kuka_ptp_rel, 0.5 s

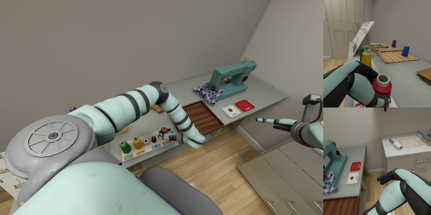R joints 74 71 -67 132 -158 94 -46, 470 -169 339, 45 59 -67, 49 -79 -36, 81, tips 13 -10 103, 18 89 104, 3 90 105. L joints 80 17 -118 87 -140 130 26, 354 208 96, 46 63 -63, 81 -59 0, 35, tips 13 -15 105, 18 -62 105, 4 -63 105. Torso joints 336. Base. Head 32 47. Camera 83 41 683, 55 36 -76, 53 -85 -2

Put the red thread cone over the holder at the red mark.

L: PTP_REL {A1 -0.23, A2 -0.20, A3 -0.11, A4 -0.48, A5 -0.02, A6 -0.21, A7 -0.06}
L: GRIP(20.3)
L: SET_thumb({thumb_x -1.0, thumb_y 10.3, thumb_z 3.0})
L: SET_index({index_x 1.0, index_y -5.5, index_z 1.4})
L: SET_middle({middle_x -0.3, middle_y -4.1, middle_z 0.7})
